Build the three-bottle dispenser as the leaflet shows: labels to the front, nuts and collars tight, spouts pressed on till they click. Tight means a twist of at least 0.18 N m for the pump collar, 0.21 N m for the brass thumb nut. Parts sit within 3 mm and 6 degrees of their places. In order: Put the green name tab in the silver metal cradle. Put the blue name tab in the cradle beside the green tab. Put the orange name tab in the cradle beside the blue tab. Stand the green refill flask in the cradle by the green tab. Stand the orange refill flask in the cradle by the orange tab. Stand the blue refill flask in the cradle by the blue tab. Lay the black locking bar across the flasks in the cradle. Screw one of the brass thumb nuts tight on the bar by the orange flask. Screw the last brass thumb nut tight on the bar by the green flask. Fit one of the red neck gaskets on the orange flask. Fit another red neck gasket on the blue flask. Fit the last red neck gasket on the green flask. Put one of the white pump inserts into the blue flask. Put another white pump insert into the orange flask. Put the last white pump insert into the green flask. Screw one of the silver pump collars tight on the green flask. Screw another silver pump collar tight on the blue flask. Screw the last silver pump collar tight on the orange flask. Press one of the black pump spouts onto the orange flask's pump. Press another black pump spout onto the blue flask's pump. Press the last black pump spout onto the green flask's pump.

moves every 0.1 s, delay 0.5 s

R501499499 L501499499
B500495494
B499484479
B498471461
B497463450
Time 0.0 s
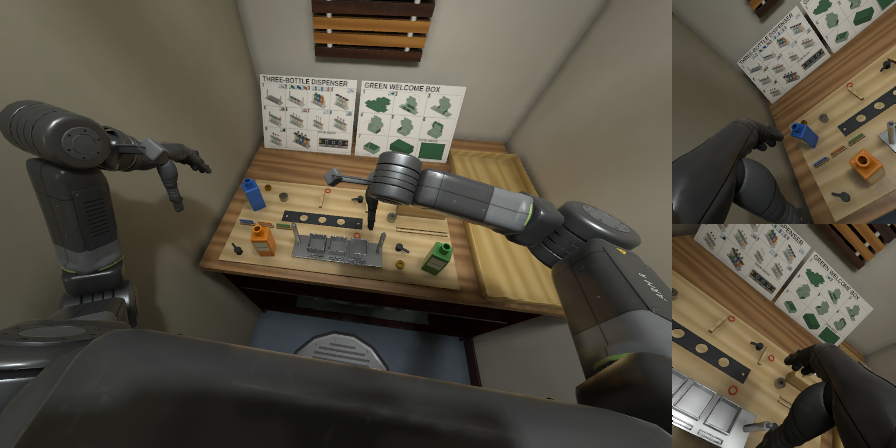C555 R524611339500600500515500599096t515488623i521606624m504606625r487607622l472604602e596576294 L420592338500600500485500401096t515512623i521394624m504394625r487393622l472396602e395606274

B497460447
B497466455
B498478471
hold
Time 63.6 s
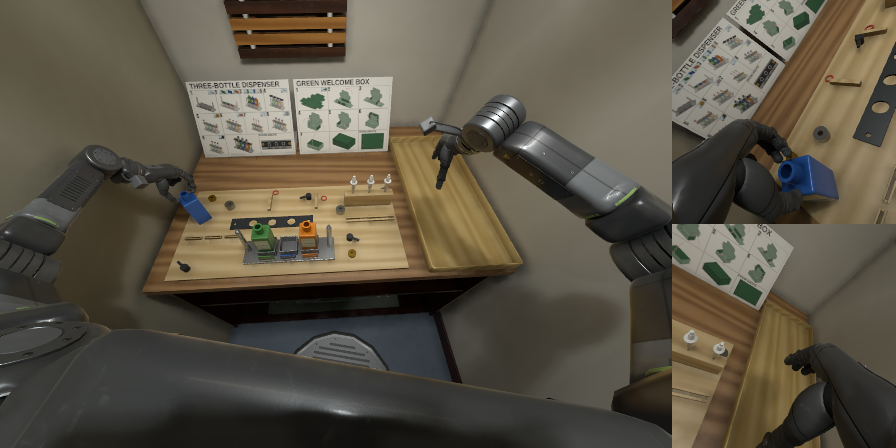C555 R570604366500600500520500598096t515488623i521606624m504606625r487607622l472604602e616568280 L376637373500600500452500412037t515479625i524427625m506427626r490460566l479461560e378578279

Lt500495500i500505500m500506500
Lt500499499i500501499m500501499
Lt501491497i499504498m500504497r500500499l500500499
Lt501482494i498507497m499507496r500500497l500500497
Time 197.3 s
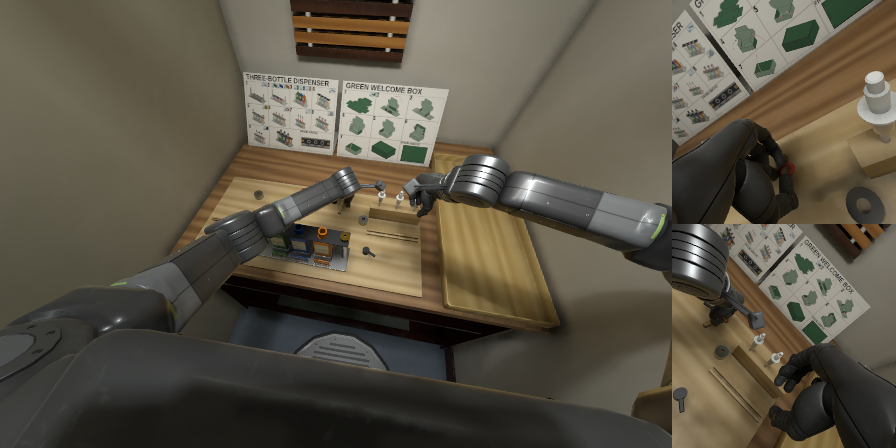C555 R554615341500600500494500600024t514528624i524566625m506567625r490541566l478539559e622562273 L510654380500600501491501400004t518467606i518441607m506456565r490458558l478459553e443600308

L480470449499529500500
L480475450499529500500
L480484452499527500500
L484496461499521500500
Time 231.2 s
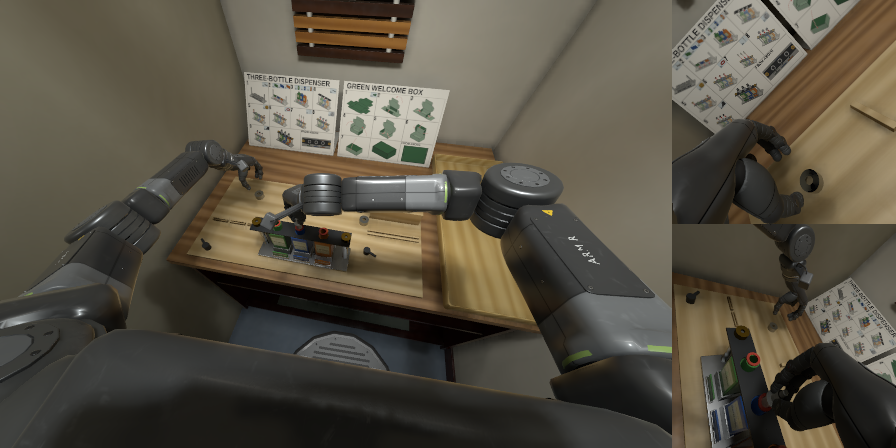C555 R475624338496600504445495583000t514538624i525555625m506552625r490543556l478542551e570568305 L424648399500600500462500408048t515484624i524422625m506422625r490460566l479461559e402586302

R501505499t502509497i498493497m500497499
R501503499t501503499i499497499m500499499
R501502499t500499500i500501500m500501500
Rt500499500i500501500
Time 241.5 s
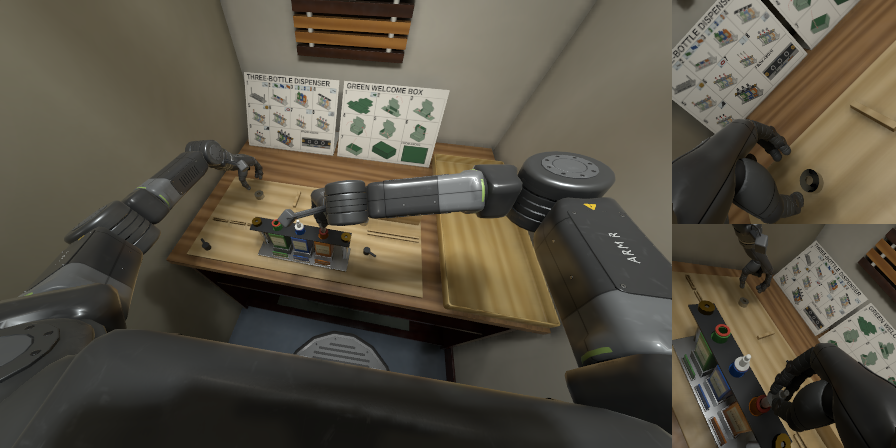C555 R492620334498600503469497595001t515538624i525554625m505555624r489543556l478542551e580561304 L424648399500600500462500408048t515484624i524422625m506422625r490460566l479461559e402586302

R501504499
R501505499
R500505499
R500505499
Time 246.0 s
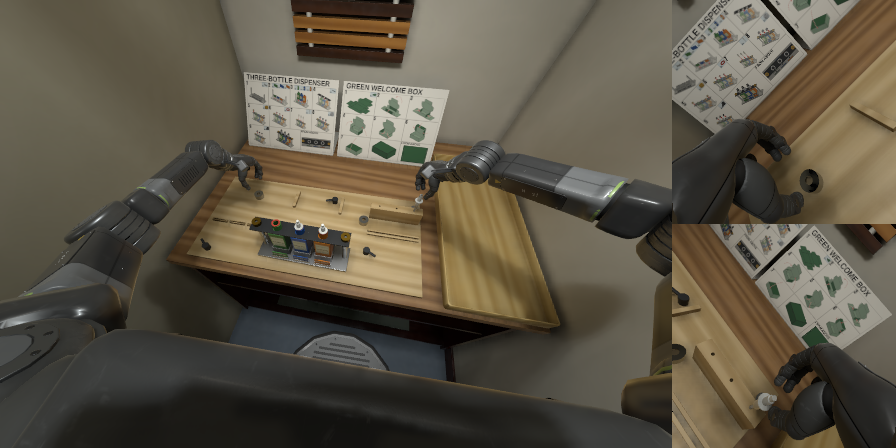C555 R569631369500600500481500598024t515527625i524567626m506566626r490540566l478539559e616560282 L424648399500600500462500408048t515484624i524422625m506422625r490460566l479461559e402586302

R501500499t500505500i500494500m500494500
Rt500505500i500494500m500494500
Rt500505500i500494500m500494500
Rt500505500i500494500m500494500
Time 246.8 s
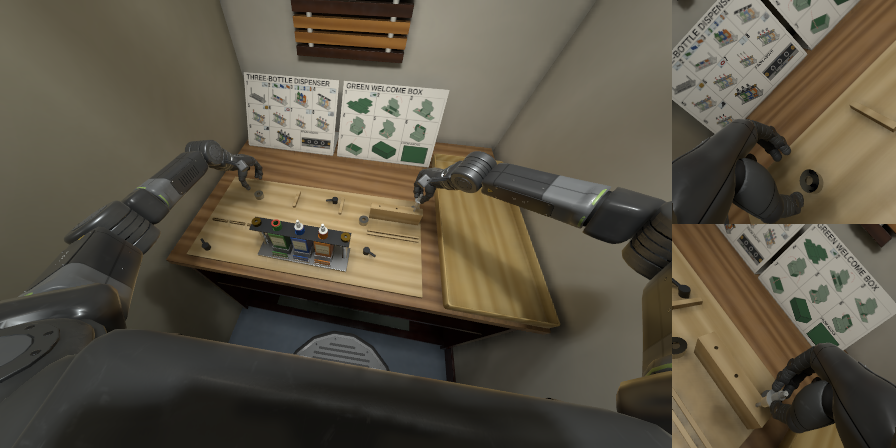C555 R569636369500600500481500598006t515535625i524557626m506556626r490540566l478539559e615562282 L424648399500600500462500408048t515484624i524422625m506422625r490460566l479461559e402586302

Rt501514495i498492497r500500497
R500493498r500500497l501501498
R500482498l501501498
R500467499m500495497r500500497l500500498
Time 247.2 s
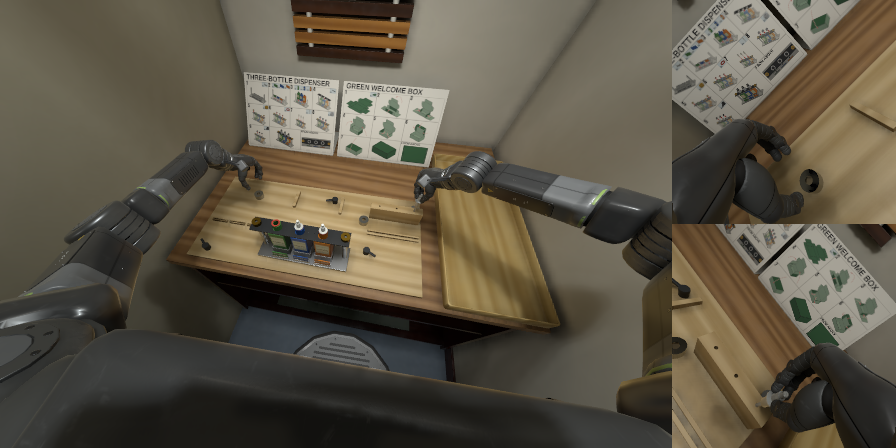C555 R569636369500600500481500598004t515537624i524556625m506555625r490540565l478539559e615562282 L424648399500600500462500408048t515484624i524422625m506422625r490460566l479461559e402586302

R500455499l500500498
R493450497500499500500r500501497l500500498
R482450494500497500500
R466459491500494500500r500501498l500501498e494479507
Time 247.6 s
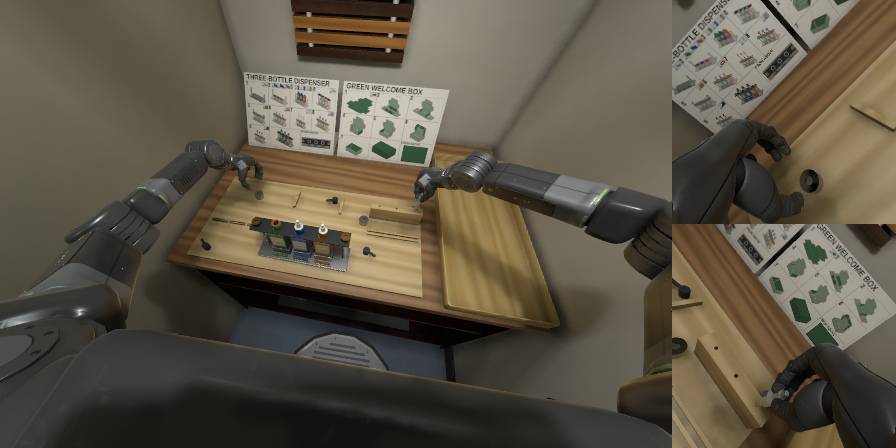C555 R569633369500600500481500598002t515537624i524556625m506554625r490541561l479540555e616561282 L424648399500600500462500408048t515484624i524422625m506422625r490460566l479461559e402586302

R452467488500491500500
R441475485500490500500t501513496r500501498
R438482483499490500500
R435483483499489500500
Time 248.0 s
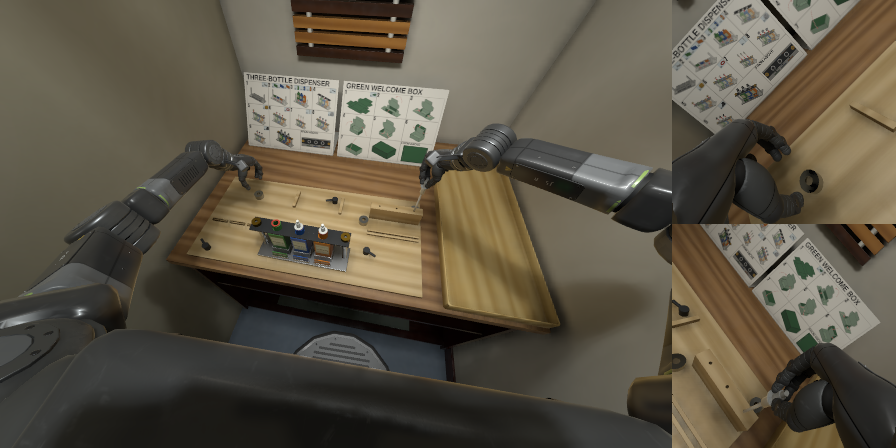C555 R566615368500600500480500598002t515538624i524556625m506554625r490541558l478540553e617553281 L424648399500600500462500408048t515484624i524422625m506422625r490460566l479461559e401586302

R435485483500489500500
R435485482500489500500
R435485482500489500500e464489522
R436485483500489501500
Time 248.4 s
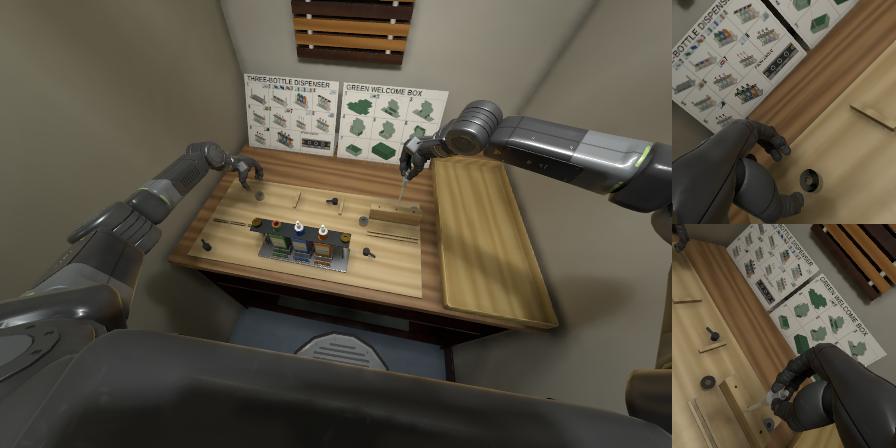C555 R544605363500600500467500594003t515537624i524556625m506554625r490542556l478541551e611548287 L424649399500600500462500408048t515484624i524422625m506422625r490460566l479461559e402586302

R436486483500489501500
R435484482500489501500
R435486482500489500500
R437487483500489500500
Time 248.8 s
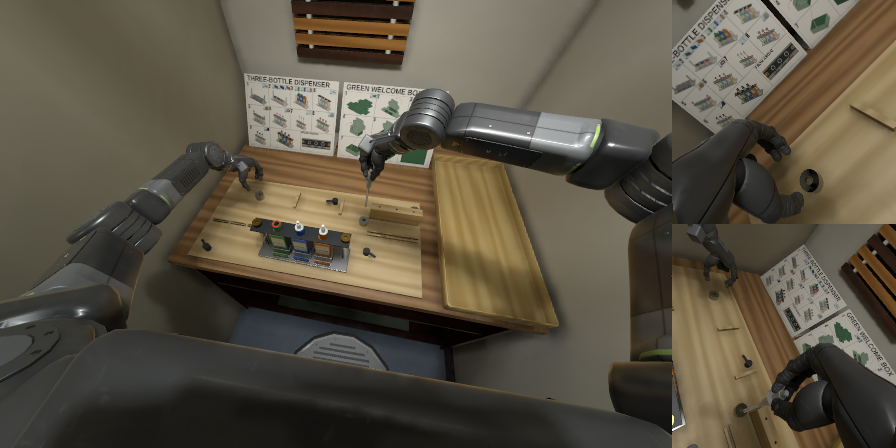C555 R516598356501600500452500588003t515537624i524556625m506554625r490542556l478541551e598544297 L424648399500600500462500408048t515484624i524422625m506422625r490460566l479461559e402586302

R437489483500489500500
R440495483501490501500
R445503484501490501500
R458511488500492501500
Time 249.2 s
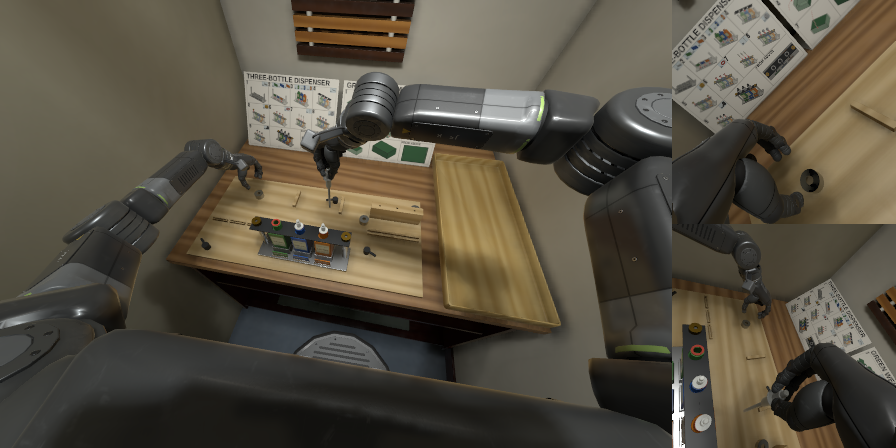C555 R489592349500600500439501579003t515537624i524556625m506554625r490542556l478541551e580540304 L424647399500600500462500408048t515484624i524422625m506422625r490460566l479461559e402586302

R476518493
R491517496
R499508498501499501500
hold
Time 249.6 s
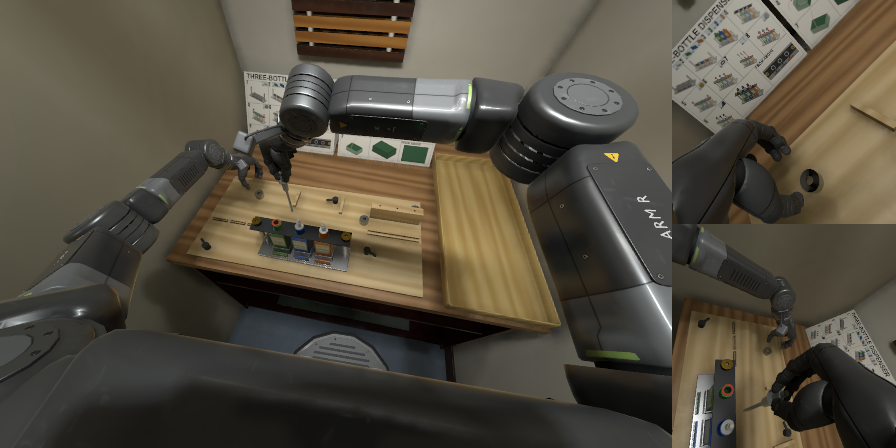C555 R465590343501600500428501569003t515537624i524556625m506554625r490542556l478541551e560539307 L424648399500600500462500408048t515484624i524422625m506422625r490460566l479461559e402586302

hold
hold
R501500499
R501502499501500501500
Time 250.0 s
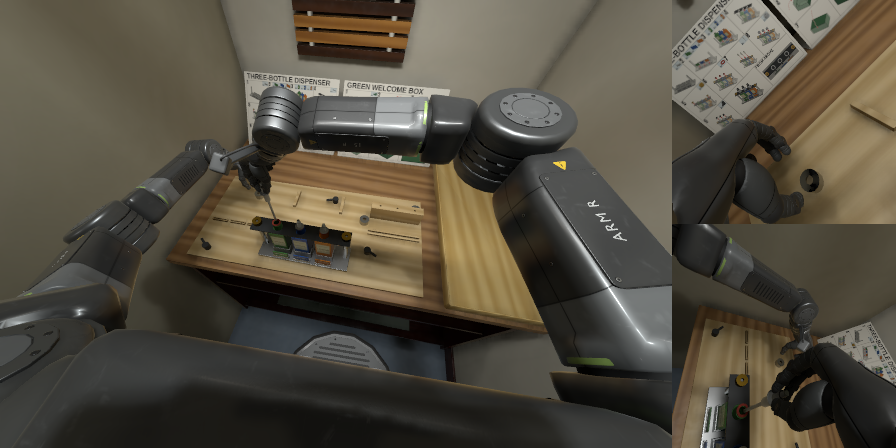C555 R458596341500600500425500566003t515537624i524556625m506554625r490542556l478541551e554543308 L425648399500600500462500408048t515484624i524422625m506422625r490460566l479461559e402586301

R502504499
R502506499e500511501 Le502500501
R501509499e498517501
R501512499t500513495m500496498r500501499e499517500 Le501498501
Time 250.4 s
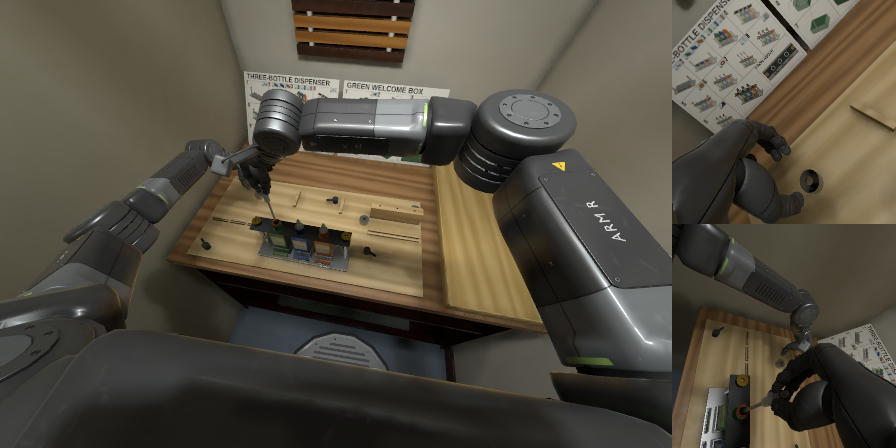C555 R458597341500600500425500566003t515537624i524556625m506554625r490542556l478541551e554543308 L424648399500600500462500408048t515484624i524422625m506422625r490460566l479461559e402586302

R504513497e502513500
R506511497
R505514497
R502515498
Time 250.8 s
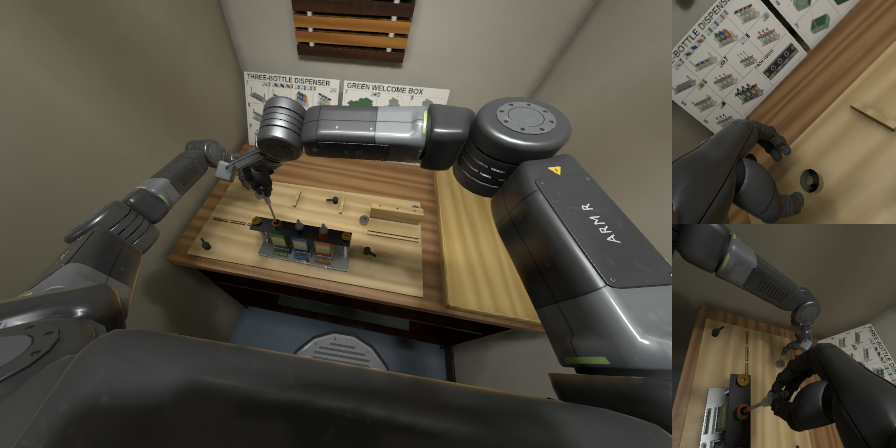C555 R458599341499600501425499566003t515537624i524556625m506554625r490542556l478541551e555547308 L424647399500600500462500408048t515484624i524422625m506422625r490460566l479461559e402586302

R499521499e494523499
R497527500e494531497
R498527500
R500521500
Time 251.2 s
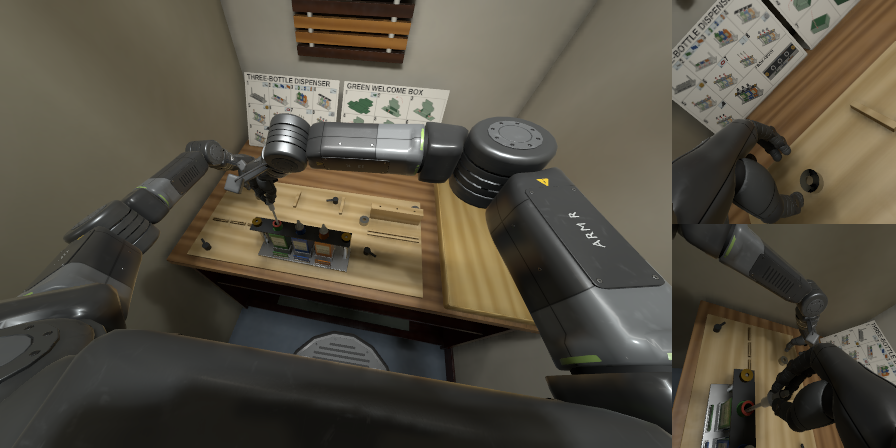C555 R459606341499600501425499566003t514538624i524556625m506555625r490543556l478541551e556552308 L424648399500600500462500408048t515484624i524422625m506422625r490460566l479461559e402585302

R501513499
R501507499
hold
hold
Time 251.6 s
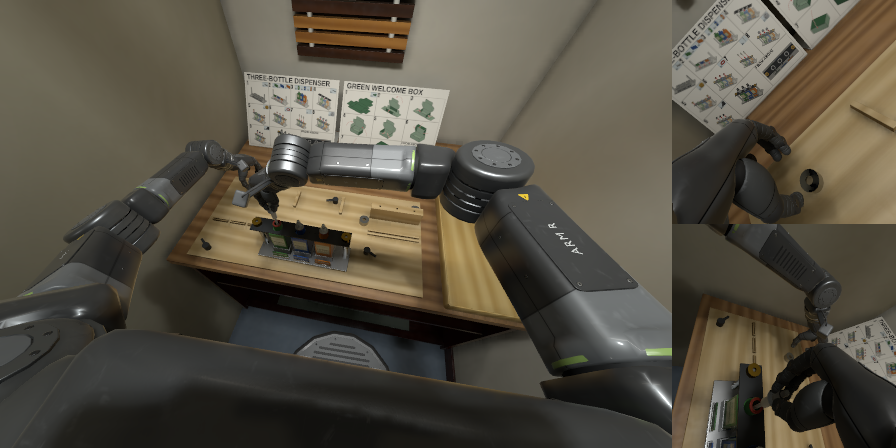C555 R458616341499600500425499566003t514538624i524556625m506555625r490543556l478541551e555562307 L424648399500600500462500408048t515484624i524422625m506422625r490460566l479461559e402585302

hold
R501499498
hold
R501501498500500501500t502512496i498491497m500494498
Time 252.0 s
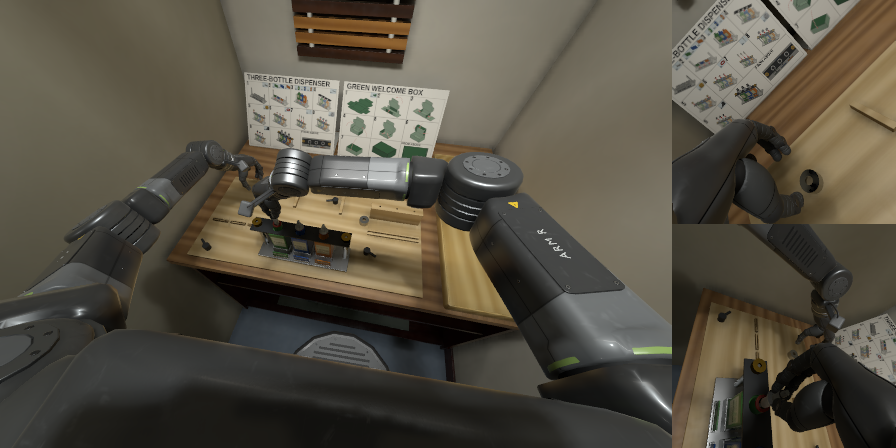C555 R458621341499600501425499566003t514538624i524556625m506555625r490543556l478541551e554564307 L424648399500600500462500408048t515484624i524422625m506422625r490460566l479461559e402586302

R501503499e499508499
R501505499e499512498
R501505499e498511498
R501504499e498508498
R501505499e498507498
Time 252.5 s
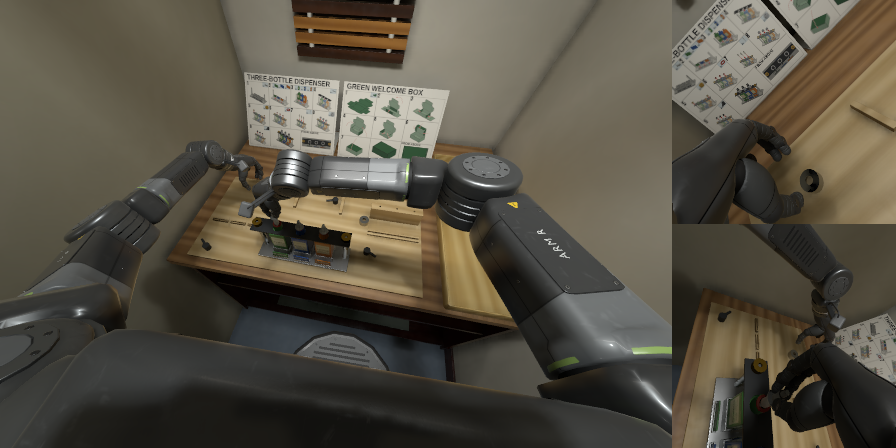C555 R458621341499600501425498566003t514538624i524556625m506555625r490543556l478541551e554564307 L424648399500600500462500408048t515484624i524422625m506422625r490460566l479461559e402586302

R501505499e498507498
R501505499
R501504499
R501505498
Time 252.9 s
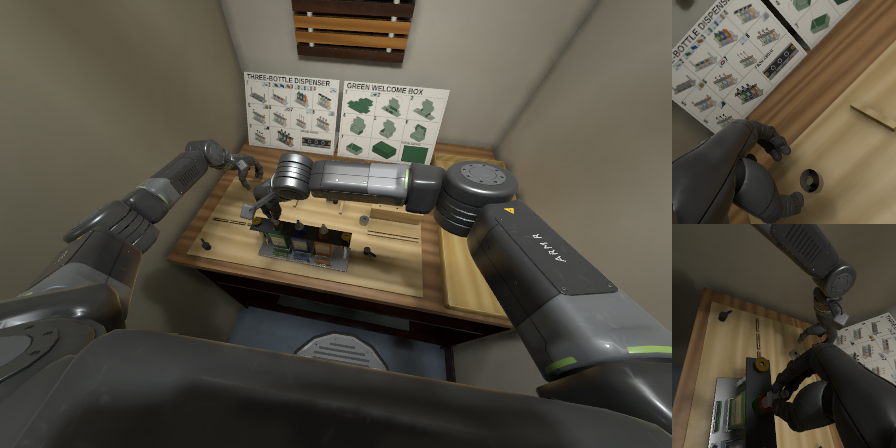C555 R458623341498600501425498566003t514537624i524555626m507555626r490543556l478541551e555568306 L424648399500600500462500408048t515484624i524422625m506422625r490460566l479461559e402585302

R501505498
R501505498t502509497i499494498m499496498
R501503499t501503499i500498499m500499499
R501501499t500499500i500501500m500501500
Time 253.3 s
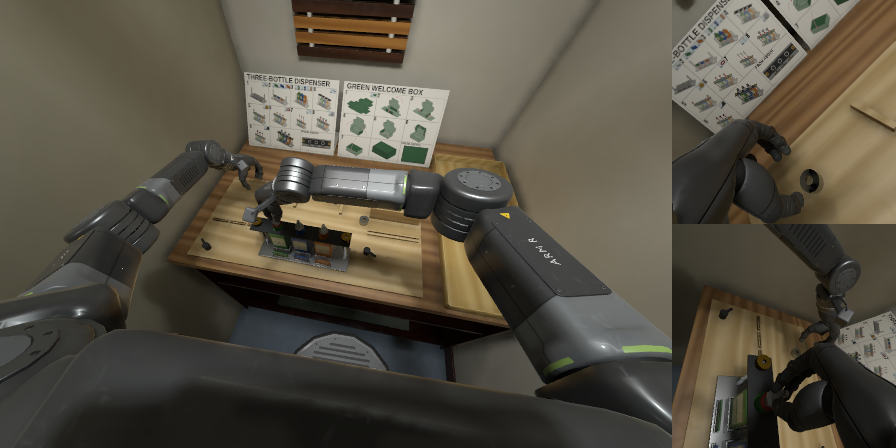C555 R458626341498600501425498566003t514537624i524555626m507555626r490543556l478541551e554570306 L424648399500600500462500408048t515484624i524422625m506422625r490460566l479461559e402585302

R501500499t500499500i499502500m501502500
Rt500498500i499502500m500502500
Rt500498500i500502500m500503500
Rt500494500i500507500m500508500r500499502l500500502
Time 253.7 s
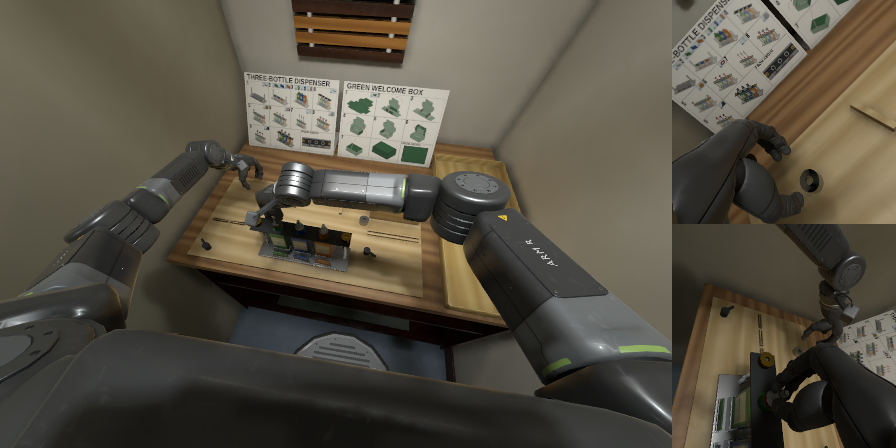C555 R458628341498600501425498566003t515537624i524556626m506555625r490543556l478541551e554571305 L424648399500600500462500408048t515484624i524422625m506422625r490460566l479461559e402585302

Rt500492500i500508500m500509500r500498504
Rt500494500l501498505
Rr500499506l500499503
Rt501499500l501498505
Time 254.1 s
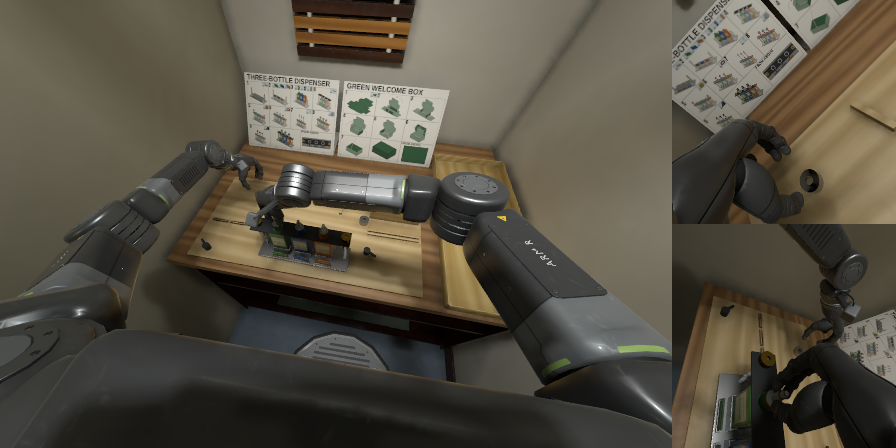C555 R458628341498600501425498566009t514534624i523558626m506558625r490543556l478541551e554572305 L424648399500600500462500408048t515484624i524422625m506422625r490460566l479461559e402586302

R501498499r500499504 L501504499500495500500
R501497499r500500502 L501512499500488500500
R501490499r500500502l500500501 L501519499500486500500
R501482499t500498501i500502500m500502500 L501522499500488501500
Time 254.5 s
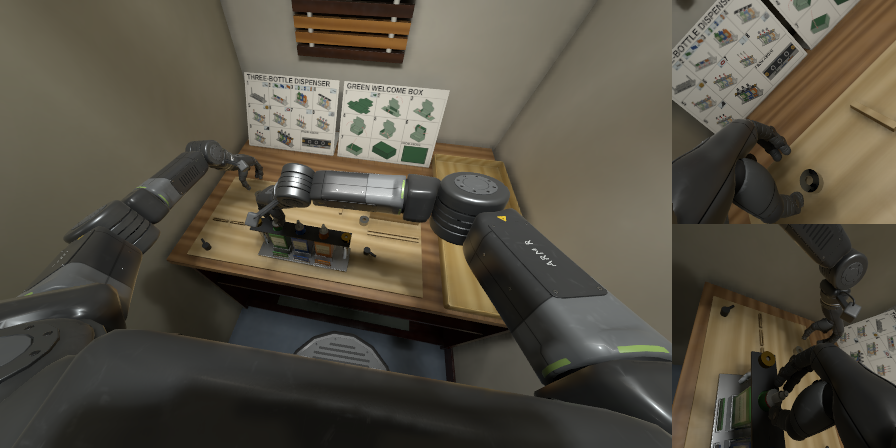C555 R458628341498600501425498566024t514528624i523566626m507566625r490541561l478540556e554572305 L424648399500600500462500408048t515484624i524422625m506422625r490460566l479461559e402586302

R509473502500505500500t500493501i500507500m500507500 L501516499501492501500
R520468505500511500500t500491500i500509500m500509500 L501507498
R536476510500519500500
R550490514500526500500 L501498498500500500500
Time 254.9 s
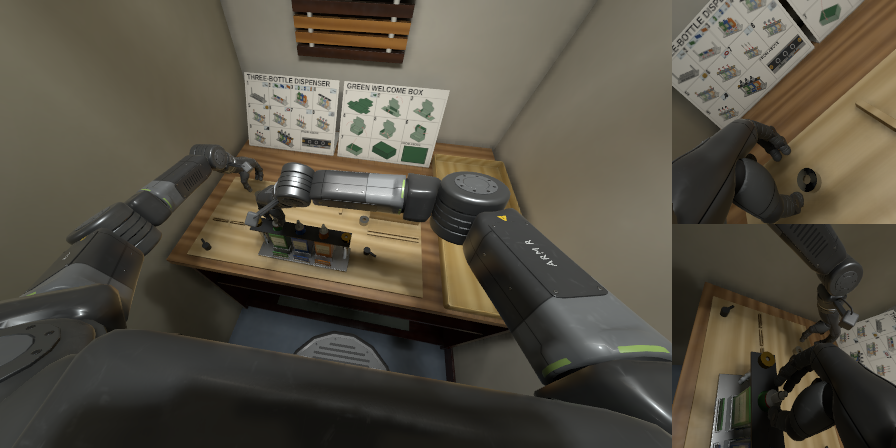C555 R458627341498600501425498566024t515527624i523566626m506567625r490540565l479539559e554571305 L424653399501600500473500404048t515484624i524422625m506422625r490460566l479461559e403587301

R558503517500530500500e532506496
R560509518500531500500e530510494
R559512518499531500500
R560513519499532499500
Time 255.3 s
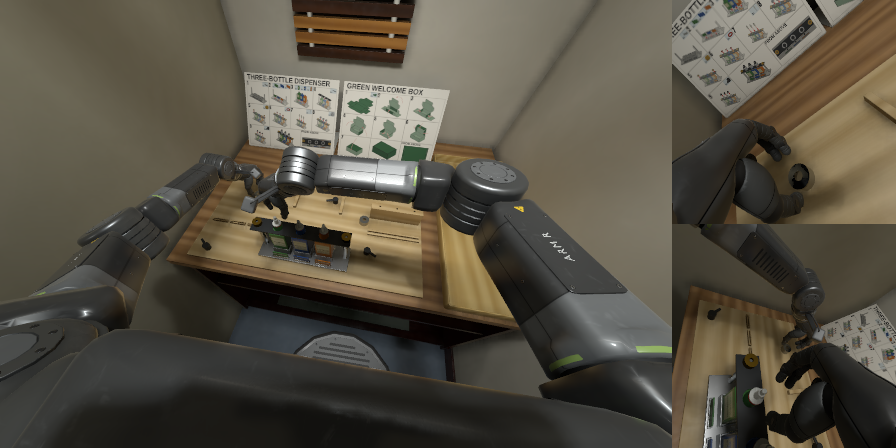C555 R466616344498600501435498576041t515519625i523575626m507575626r490540566l479539559e561565307 L424658399500600500480500402048t515484624i524422625m506422625r490460566l479461559e405589301

R560514518500532499500
R562515518500533499500
R561514518500532500500 L501498499
R561514519500532500500
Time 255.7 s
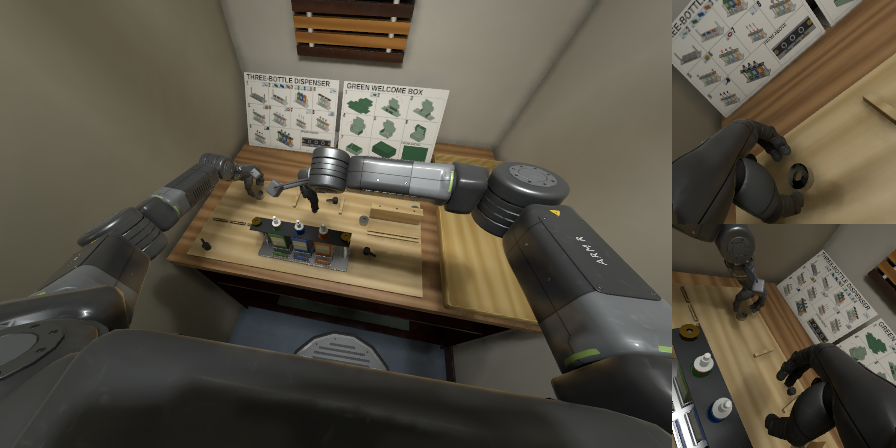C555 R490619351498600501474498597043t515518624i523576626m507576626r490540566l479539559e574568304 L424658399500600500480500402048t515484624i524422625m506422625r490460566l479461559e404589301

R561514519500533500500e511511493
R559514518500532500500
R560514518500532499500
R561513518501532499500
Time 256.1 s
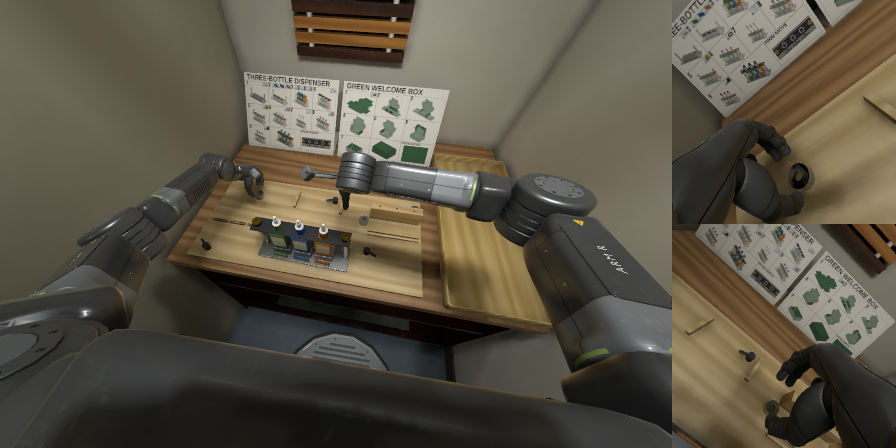C555 R514625359499600502520499598043t515518624i523576626m507576626r490540566l479539559e583570301 L424658399500600500480500402048t515484624i524422625m506422625r490460566l479461559e404589301

R560513518501532500500
R561514518501532500500
R558514517500530500500
R551514515501527500500
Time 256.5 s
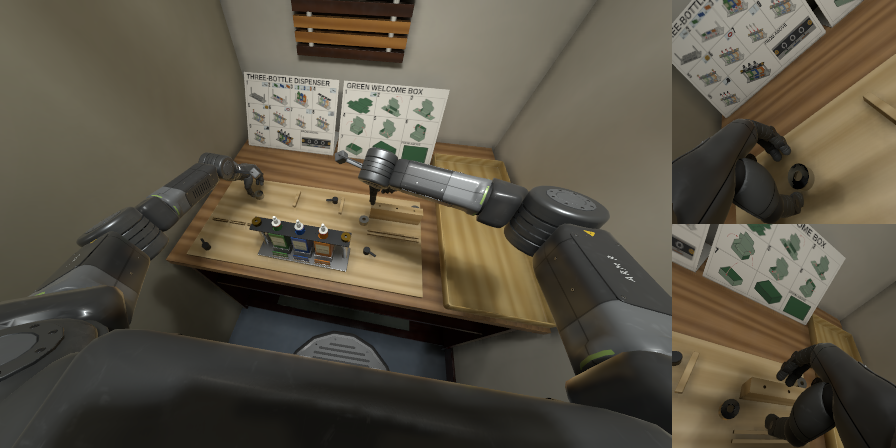C555 R539631368499600502562499579043t515518624i523576626m507576626r490540566l479539559e587574298 L424657399500600500480500402048t515484624i524422625m506422625r490460566l479461559e404589301

R537513511501520500500
R523513506501513500500
R512509503
R505503500500502499500
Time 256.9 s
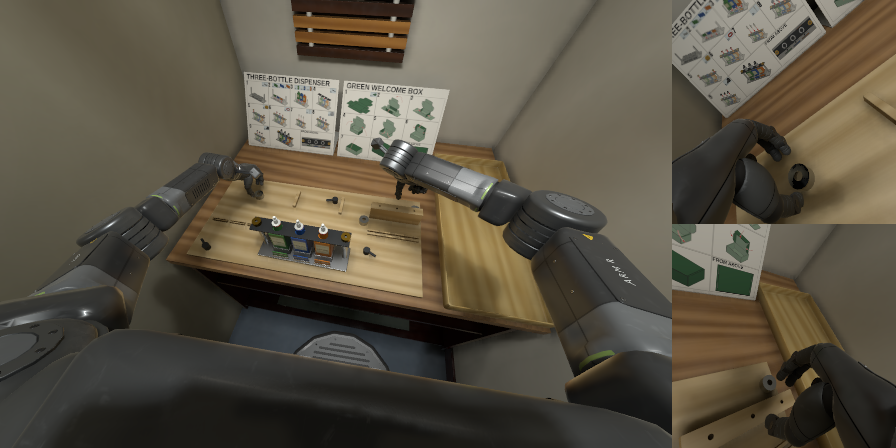C555 R564638375500600502590499544043t515518624i523576626m507576626r490540566l479539559e586575298 L424657399500600500480500402048t515484624i524422625m506422625r490460566l479461559e404589301

hold
hold
hold
L501504499
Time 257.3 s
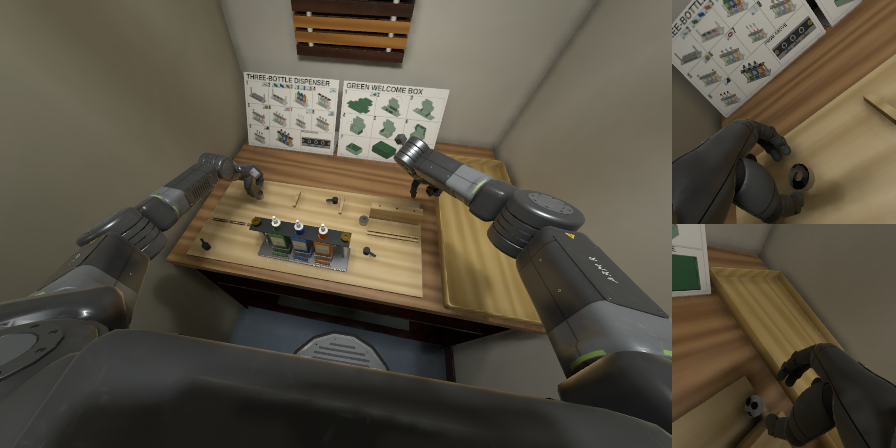C555 R575643379500600503597499523043t515518624i523576626m507576626r490540566l479539559e581577300 L424657399500600500480500402048t515484624i524422625m506422625r490460566l479461559e404589301

L501510499
L501514499
L501513499
L501510499
L501506499t500497500i500503500m500503500
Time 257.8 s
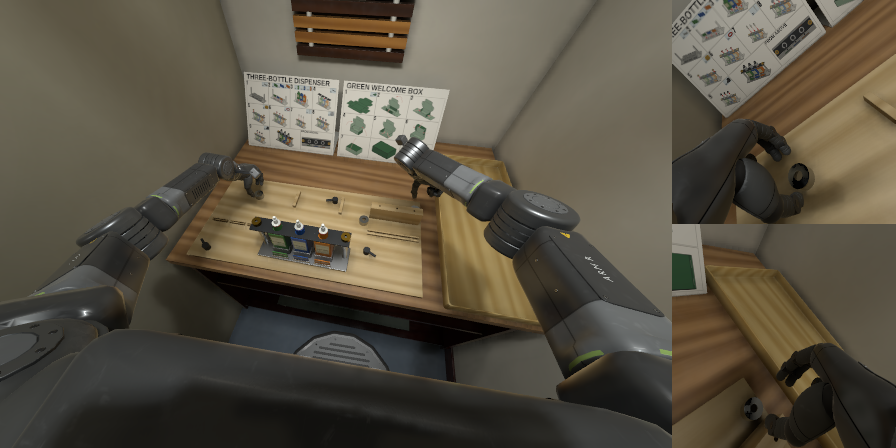C555 R575643379501600502597498523043t515518624i523576626m507576626r490540566l479539559e580577300 L424657399500600500480500402048t515484624i524422625m506422625r490460566l479461559e404589301

L501503499t500495500i500505500m500505500
L501501498i500505500m500505500
Lt500496500i500505500m500505500
L501499499t500496500i500505500m500505500
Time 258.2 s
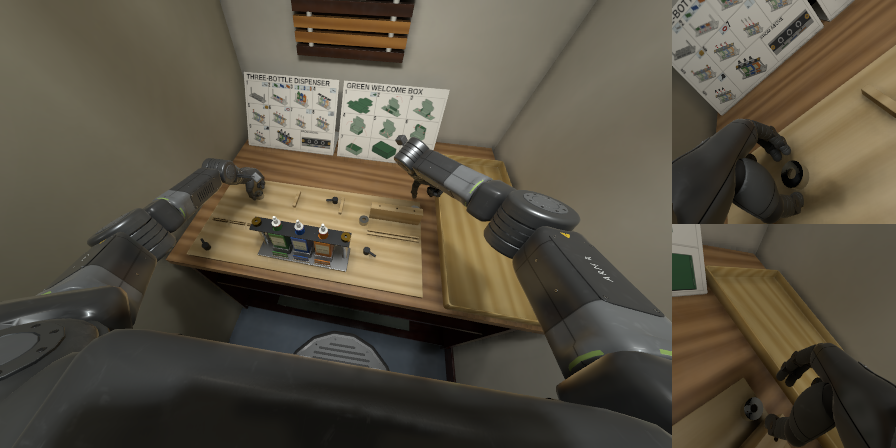C555 R575643379501600502597498523043t515518624i523576626m507576626r490540566l479539559e580577300 L424663399500600500480500402048t515484624i524422625m506422625r490460566l479461559e407592302

Lt500496500i500505500m500505500
L501498499t500496500i500505500m500505500
Lt500499500i500505500m500505500
Lt500501500i500500499m500505500
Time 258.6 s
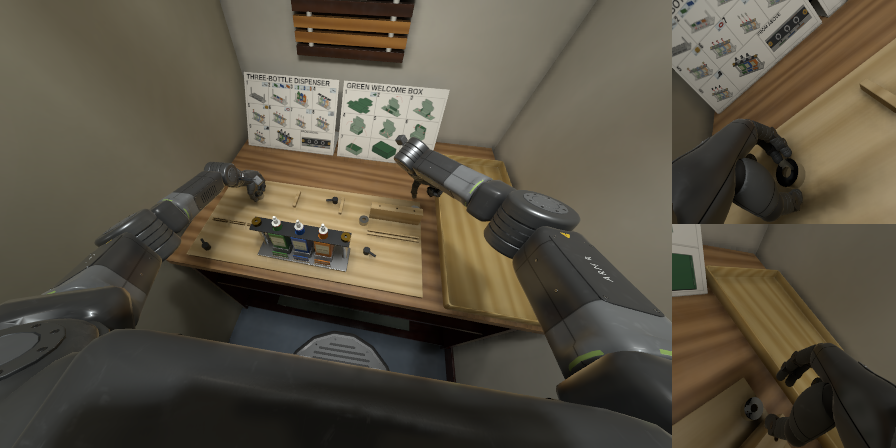C555 R575643379501600502597498523043t515518624i523576626m507576626r490540566l479539559e580577300 L424665399500600500480500402039t515480624i524427625m506427625r490460566l479461559e408592302

Lt500494499i500502499m500501499
Lt501487497i499504499m500502498r500500498l500500498
Lt501484497i499506499m500503498r500500497
L501498498t501490498l501500497
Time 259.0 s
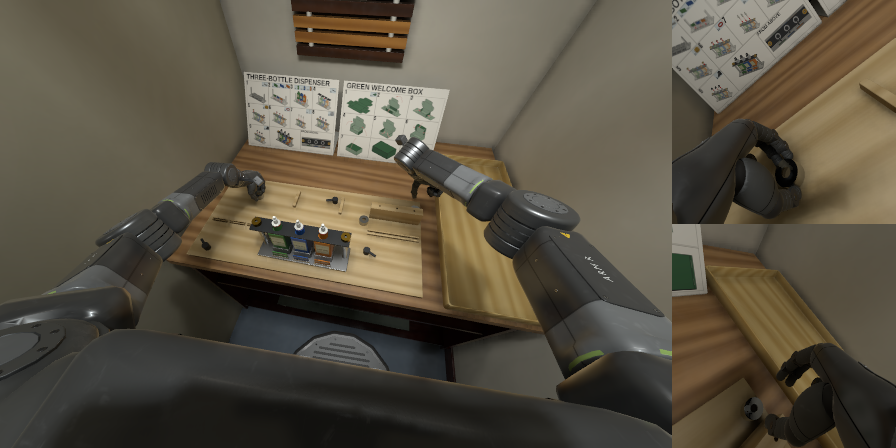C555 R575643379501600502597498523043t515518624i523576626m507576626r490540566l479539559e580577300 L424665399500600500480500402030t515477625i524432626m506433625r490460566l479461559e408592302

Lr500500497
Lt501490498r500500497l501499498
Lm500505499l500500498
Li499507499r500500497l500500498
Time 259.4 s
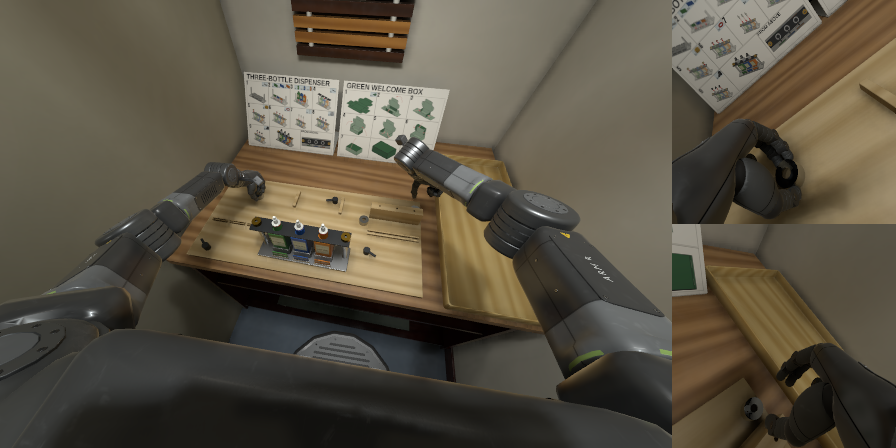C555 R575643379501600502597498523043t515518624i523576626m507576626r490540566l479539559e580577300 L424665399500600500480500402028t515476624i524432625m506433625r490460565l479461558e408592302

Li499507498m500505498l500500498
L501493497t501489497r499499497l500499498
L503484495t501488497i499507498m500505498l500499498
L507473488500499500500
